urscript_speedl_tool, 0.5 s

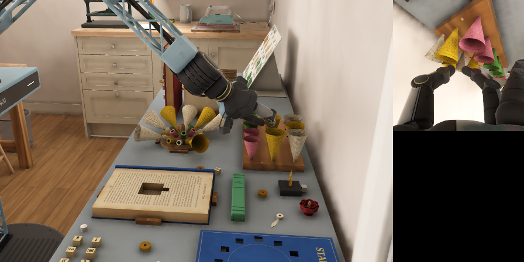R 193 421 1085, 67 62 41, -65 22 73, 14, tips 0 -20 176, 30 123 159, 0 18 178, -30 123 159. Base. Camera 1379, 0 38 92, 100 0 0

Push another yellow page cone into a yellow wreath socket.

speedl(in_tool([0.037, -0.006, 0.028, 0.01, -0.02, 0.00]), a=5)
rq_move(245)
set_thumb([0.000, 0.010, 0.000])
set_index([0.000, 0.000, 0.000])
set_middle([0.000, -0.011, 0.000])
set_ring([0.000, 0.000, 0.000])
set_base([0.000, 0.000, 0.000])
